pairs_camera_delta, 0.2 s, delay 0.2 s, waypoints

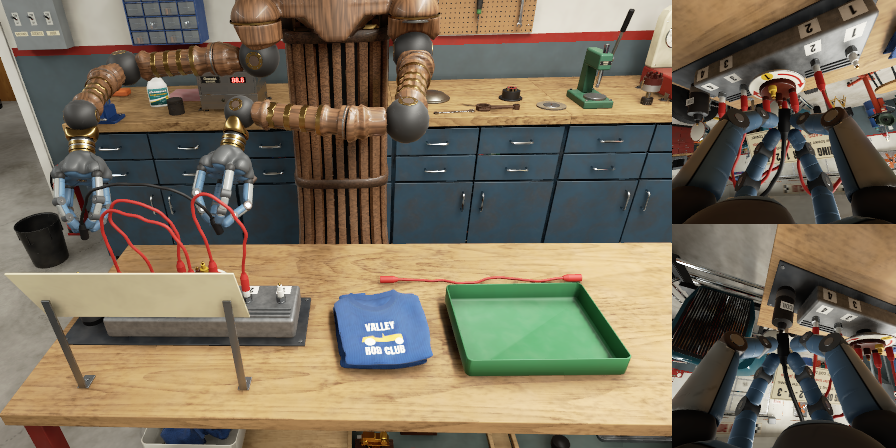R -613 -1 1158, 12 97 -20, 85 -21 -48, 19, tips 0 -26 179, 25 0 179, 8 12 175, -15 -7 177. L -285 -14 1128, -16 95 -27, 91 25 34, 18, tips 0 25 178, 25 0 179, 8 -12 175, -13 7 176. Base. Camera 787, -3 -86 -51

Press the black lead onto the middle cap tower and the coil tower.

R: position x=+9 y=+38 z=-48 rotation rx=-5.0 ry=+6.6 rz=-2.1 grip=-14 thumb thumb_x=+0 thumb_y=+0 thumb_z=+0 index index_x=+1 index_y=+0 index_z=+0 middle middle_x=-9 middle_y=-12 middle_z=-7 ring ring_x=+15 ring_y=+9 ring_z=-9 | L: position x=-28 y=+36 z=-43 rotation rx=-7.3 ry=-11.5 rz=+5.0 grip=-15 thumb thumb_x=+0 thumb_y=+0 thumb_z=+0 index index_x=+0 index_y=+0 index_z=+0 middle middle_x=-10 middle_y=+13 middle_z=-8 ring ring_x=+14 ring_y=-10 ring_z=-8 | base forward=+0 left=+0 turn_left=+0.0
